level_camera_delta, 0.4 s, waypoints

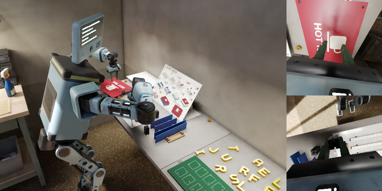R -72 847 1205, -22 97 -13, -53 0 85, 26. L -247 853 1703, 0 100 0, -85 0 -53, 41. Base. Camera 1842, 0 51 86, 100 -1 0

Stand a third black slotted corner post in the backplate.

R500511499500500500474 L500500500500500500500 B500500500
